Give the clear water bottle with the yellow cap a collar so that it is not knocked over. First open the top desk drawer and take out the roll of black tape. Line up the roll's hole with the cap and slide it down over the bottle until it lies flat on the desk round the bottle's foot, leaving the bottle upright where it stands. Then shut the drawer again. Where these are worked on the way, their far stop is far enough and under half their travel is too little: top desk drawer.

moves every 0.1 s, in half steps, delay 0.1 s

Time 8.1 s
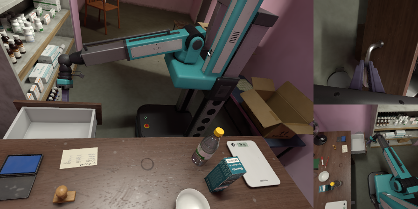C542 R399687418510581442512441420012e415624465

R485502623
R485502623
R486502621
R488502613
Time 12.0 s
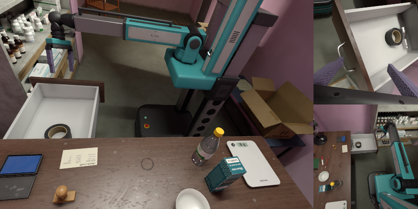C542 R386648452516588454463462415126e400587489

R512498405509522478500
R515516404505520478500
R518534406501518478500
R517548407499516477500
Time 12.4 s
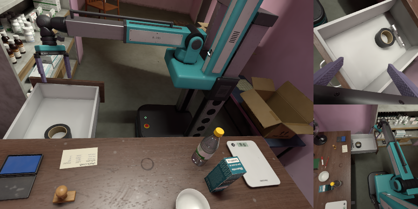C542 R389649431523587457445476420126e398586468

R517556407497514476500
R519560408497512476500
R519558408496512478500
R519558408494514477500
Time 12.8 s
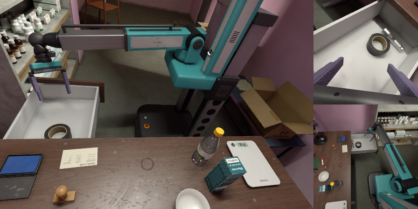C542 R394662411534582453433486427126e394599453

R518556410494514477500
R516552418498512478500
R514544431498510483500
R509534448498508487500
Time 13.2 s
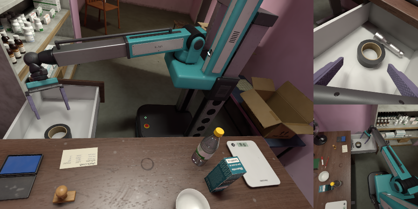C542 R397673392543574448425496434126e391615439

R507520465497506492500
R504510480498504495500
hold
R500502500
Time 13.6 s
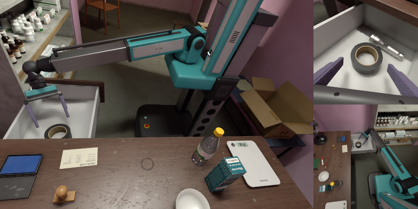C542 R399678386545571445422500437126e390622433

hold
hold
R503506495
R507514488
R515528476
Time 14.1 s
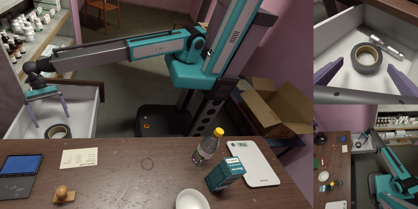C542 R399678385545571445422500437126e390623432

R521538468
R526544464
R528544465
R522536471
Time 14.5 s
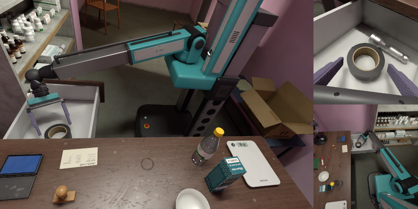C542 R404687378545571445423500437126e395632425

R518526478
R511518488
R506510494
hold
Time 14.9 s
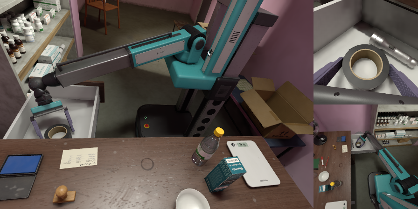C542 R407692374545571445422500437126e398635423

hold
R500498500500500500460
R500498500500500500460
R500500500500500500460
hold
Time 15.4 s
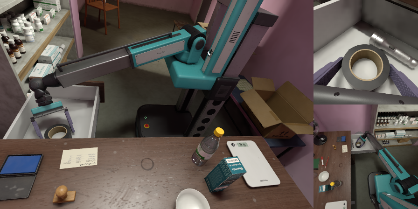C542 R408693374545571445422500437125e398636422

R500500500500500500460
R500500500500500500490
R500500500500500500490
R500500500500500500490
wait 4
R500494500
R500486500
R500470500
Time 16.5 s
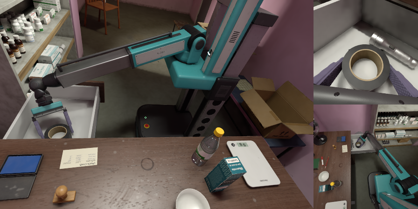C542 R408692374545571445422500437114e398635422

R503456499
R509442500500498500500
R519430503500496500500
R534422504498492499500
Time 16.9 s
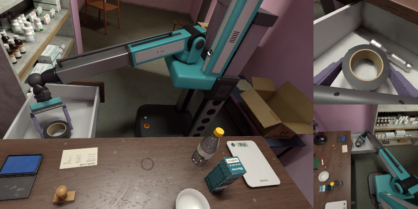C542 R408684374545571446423500437114e399628422

R547422505498490499500
R562424506500486500500
R576424506500484500500
R584430504500486500500
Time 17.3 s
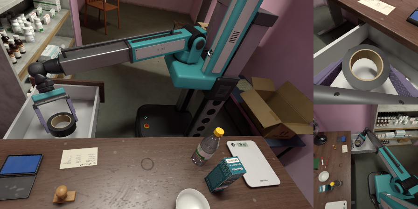C542 R418667375549571449428500431114e406613422

R589434499499488497500
R591436494499488497500
R590438489498490499500
R593442482500492500500
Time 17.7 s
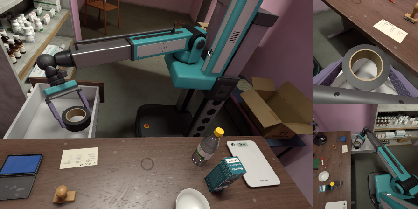C542 R437653375553571454435500424114e421600419

R594444480
R595444478499496497500
R594444477499496497500
R594444477
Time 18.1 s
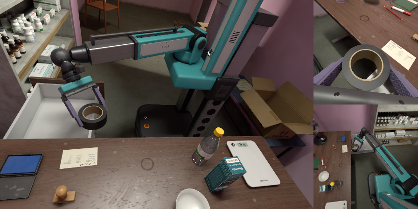C542 R458640371555571456438500422114e440589415

R594444477498496499500
R595444478498496499500
R594444477500496500500
R594444477501496498500
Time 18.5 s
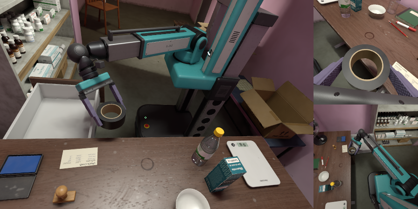C542 R479629366556571457440500420114e458579411

R594444477499496497500
R593444479498496499500
R594444480498496499500
R594444477
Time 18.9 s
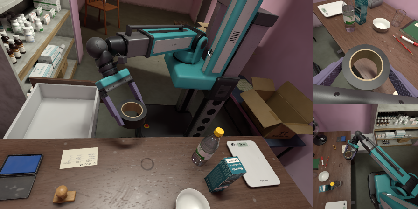C542 R502615360557571459442500418114e481567406

R594444477499496497500
R594444477
R594444477500496500500
R595444478500496500500
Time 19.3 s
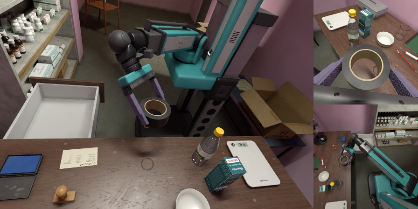C542 R520605356558571461444500417114e493559403

R595444478499496497500
R593446479499496497500
R594450477498494499500
R596462476498492499500
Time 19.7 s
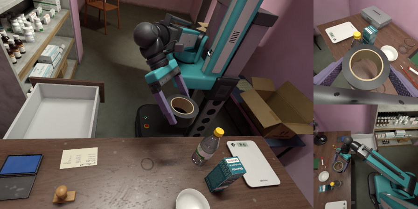C542 R540593351559571462446500416114e510550398

R598472477499490497500
R594482477499488497500
R585492480498486499500
R570500483498486499500
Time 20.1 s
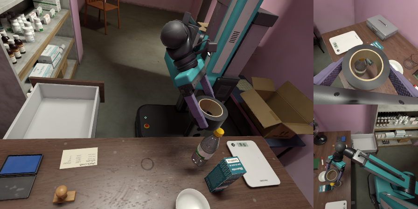C542 R562587346562571467453500412114e526545392

R555504486500488500500
R537504490501492498500
R521502495
R508500497498498499500
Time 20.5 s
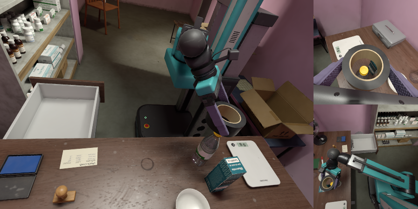C542 R574588343565571472460500408114e535545385

hold
R500500500500500500500
hold
hold
R499504502
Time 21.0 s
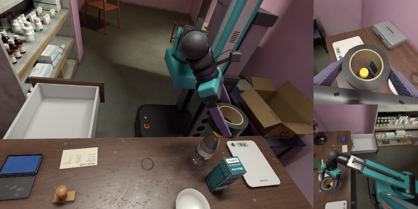C542 R576588342565571472461500408114e536546385

R500512500
R502526501
R503540499
R503554499
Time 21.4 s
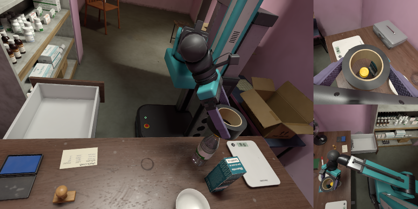C542 R576592342565571472461500408114e536550385

R500564500
R500570500
R498574499
R499576502
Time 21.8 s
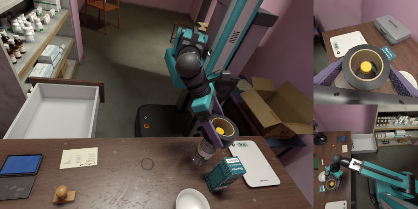C542 R577605342565570472461500408114e536560385

R499576502
R499574502
R498574499
R498574499
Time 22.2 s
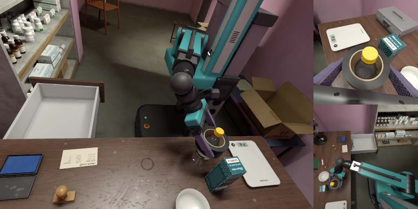C542 R577622342565570472461500408114e536574386

R500574500
R499572502
R499568502
R497558501
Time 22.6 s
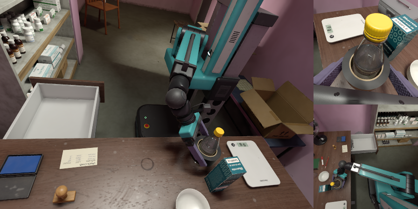C542 R577638342565570472461500408114e536587386

R500544500
R500530500
R499520502
R497510501
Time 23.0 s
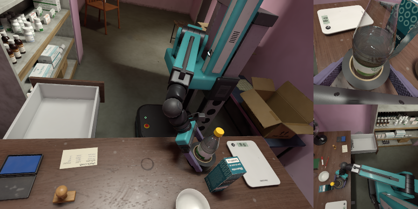C542 R577649342565570472461500408114e537596385

R498504499
hold
hold
R500500500
hold
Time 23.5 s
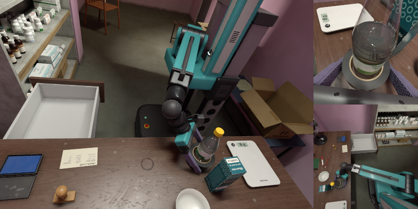C542 R576650342565570473461500408114e536597385

hold
hold
R500498500
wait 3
R500500500500500500514
hold
hold
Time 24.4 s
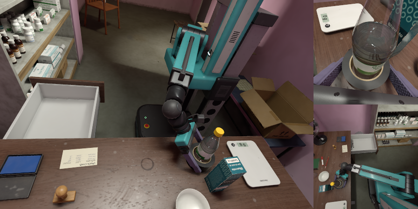C542 R577650342565571472461500408114e536597385

hold
R497498501
R495496502
R488490505
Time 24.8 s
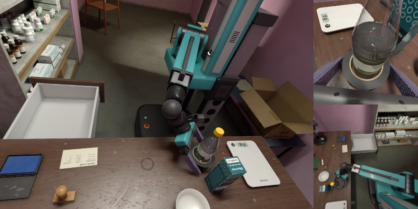C542 R576650342565571472461500408128e536597385

R477478510
R465466515500500500496
R455454521
R443448526500500500491
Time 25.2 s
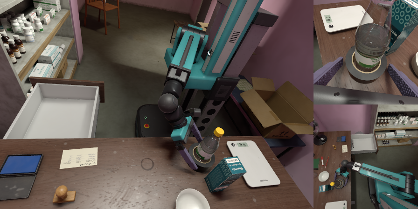C542 R569643345565571472461500408128e530591389

R431448536
R423454543500498500486
R419466550
R417476554501498498496
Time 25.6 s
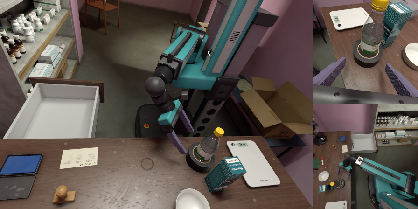C542 R555634353565571472461500408114e521584394

R415484559
R413492562498498499495
R412496564
R409496565500498500494
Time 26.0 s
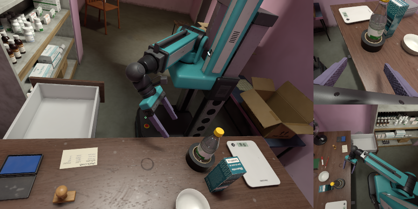C542 R536631366566570472462499407105e505582405

R409496565
R412496564500500500488
R412496564
R409498565502502501487
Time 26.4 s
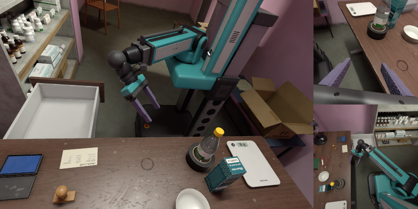C542 R514629382567569472462499407087e485581419

R407498564501506503500
R410500563497510505487
R410500563496514507500
R409502565498518508487
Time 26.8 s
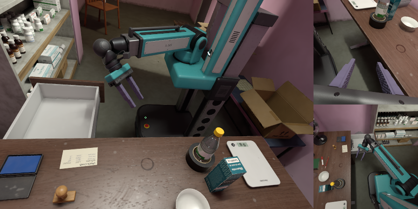C542 R494629396562570466456496410061e471580434

R409502565497522510500
R410502563497524510487
R410502563497524510500
R407502564497522510487
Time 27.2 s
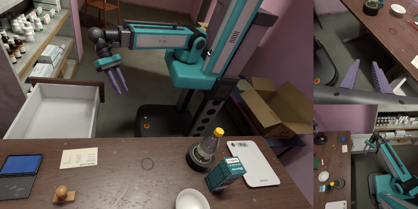C542 R477629408552573455443491418035e464579448

R407502564496522512500
R407502564496524512488
R408502567497524510500
R406502566497524510490
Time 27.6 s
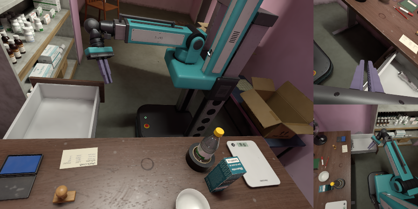C542 R454630425537574444429483431010e453578470

R407502564496524512500
R409502565497522510500
R412510564495520509500
R413518562495518509500
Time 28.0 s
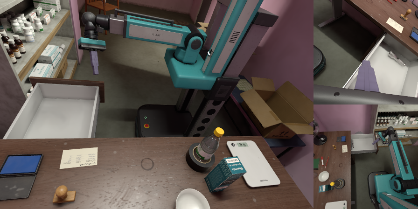C542 R437630437523574437421477443000e447578482

R416528560494514506500
R422540558494510506500
R425552556494506506500
R431560554494502503500
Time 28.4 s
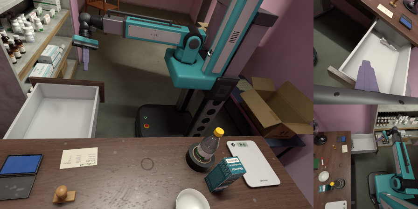C542 R419637450514572432418470452000e436584497

R432566552492500503500
R433568553494500503500
R435568550494498503500
R438566544494498503500
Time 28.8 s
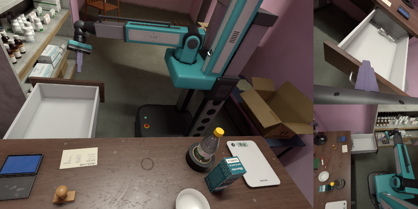C542 R404652462512568428418466454000e422598509

R446564533495500502500
R458558519495500502500
R470550505
R480542494499500502500
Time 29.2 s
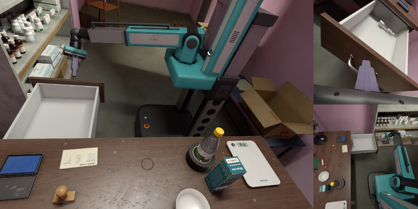C542 R393666468512564424419462455000e408615518

R491532484
R497522480
R501512485
R503508490
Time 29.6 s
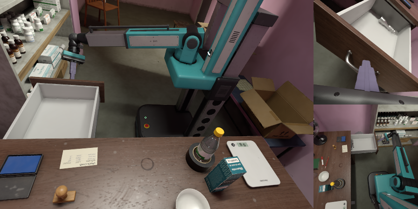C542 R392671464512564424419462455000e407620515

hold
hold
hold
R499500497
R501500494
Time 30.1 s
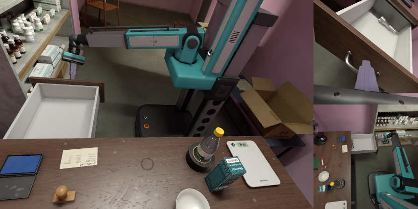C542 R392672464512564424419462455000e408621514

R501500489
R503500486
R503500477
R504498466
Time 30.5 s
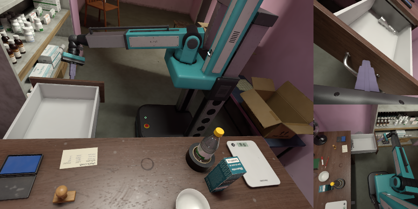C542 R393672461512564425419462455000e408621512

R506498454
R511500429
R515500404
R516500397
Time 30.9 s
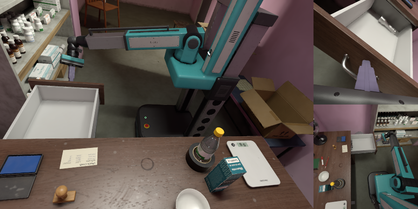C542 R394672452512565425419463455000e410620506

R516500393
R517500387
R517498382
R517498382
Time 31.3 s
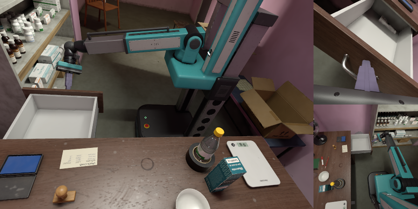C542 R397672433512566425419463454000e412620489

R516498384
R516498384
R514498383
R514498383
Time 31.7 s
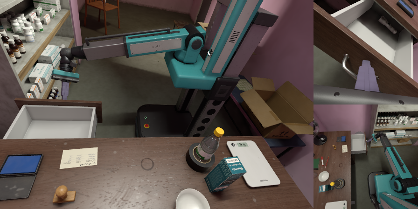C542 R401672412512566426419463454000e415620471

R514498383
R513498385
R513498385
R513498385
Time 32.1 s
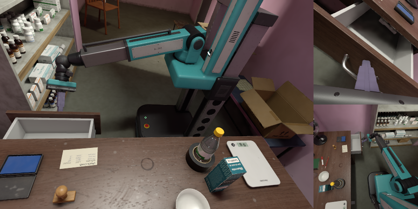C542 R404672388513566426419463454000e418620448

R512498382
R512498384
R511498388
R509498396495502502500
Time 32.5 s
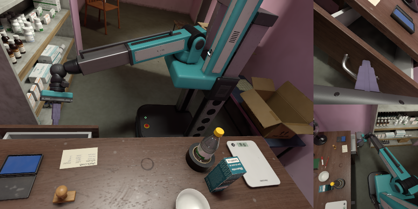C542 R407672370513566426419463453000e420620434

R508498407
R505498417
R503498429
R502498440
